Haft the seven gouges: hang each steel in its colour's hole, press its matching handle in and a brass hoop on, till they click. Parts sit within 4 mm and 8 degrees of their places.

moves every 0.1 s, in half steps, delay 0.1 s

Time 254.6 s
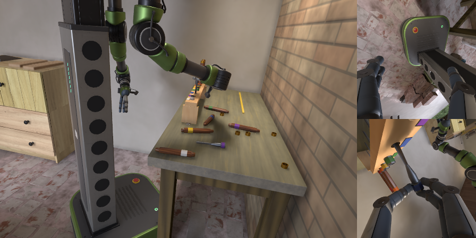C523 R529557523446508584420464452007t500486645i512516647m488505643e472509438 L424622556502592462538464415126t500575645i512426647m488426647e421510538

R499588498t500515494i500479491m500496498
R499572498
R499550498t500508497i500489496m500498499
Rt500499500i500499500m500500501
R499508498t500498500i500501500m500502500
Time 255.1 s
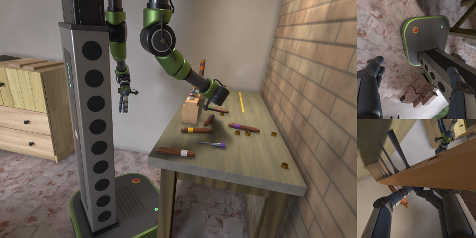C523 R529572523446508584420464452008t500486645i512516647m488505643e481510441 L425622556502592462538464415126t500575645i512426647m488426647e421510538

R497500499t500497500i500502500m500503500
Rt500497500i500503499m500505500
Rt500492500i500507499m500511502
Rt500490500m500513502
Rt500490500i500504500m500512503
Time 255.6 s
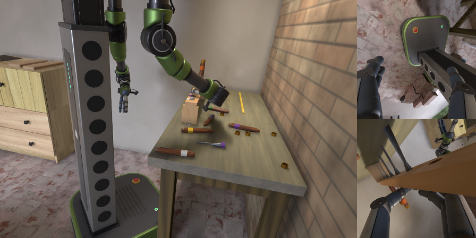C523 R529573523446508584420464452020t500480645i512521647m488513644e481510441 L424622556502592462538464415126t500575645i512426647m488426647e421510538

Rt500492500i500501500
R499498498m500504501
R499486498t500495501
R504472499500502500500m500502500
R528462495500510494500t500498501
